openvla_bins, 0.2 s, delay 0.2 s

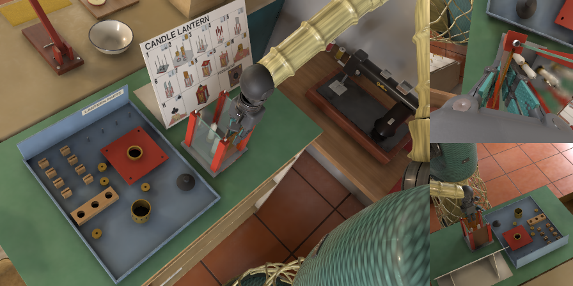R 66 -26 1086, -16 52 84, -69 -67 28, 15. Base. Camera 1056, 17 -51 -85

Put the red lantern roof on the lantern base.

128 115 107 128 128 128 34 128 128 128
